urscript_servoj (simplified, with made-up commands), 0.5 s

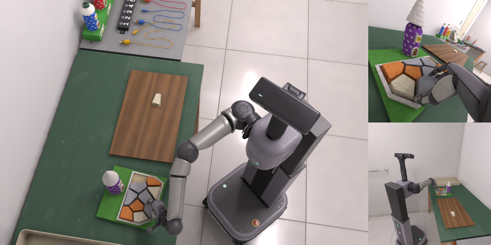R joints 93 6 60 58 75 106 -5, 589 -126 962, 37 -32 -87, -46 -88 12, 38, tips 13 5 104, 12 74 105, 5 37 53, -8 36 47. Torso joints 830. Base. Camera 700 300 2614, -26 -37 -89, -80 60 -1
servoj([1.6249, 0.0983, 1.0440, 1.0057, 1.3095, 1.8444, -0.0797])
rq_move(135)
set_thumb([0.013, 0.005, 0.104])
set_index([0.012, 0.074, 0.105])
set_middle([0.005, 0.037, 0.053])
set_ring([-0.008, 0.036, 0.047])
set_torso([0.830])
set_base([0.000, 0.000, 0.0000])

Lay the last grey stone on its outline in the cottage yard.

servoj([1.6196, 0.0612, 0.9778, 0.9691, 1.3511, 1.8092, -0.0761])
rq_move(182)
set_thumb([0.013, 0.012, 0.104])
set_index([0.012, 0.067, 0.105])
set_middle([0.005, 0.037, 0.054])
set_ring([-0.008, 0.036, 0.048])
set_base([0.000, 0.000, 0.0005])
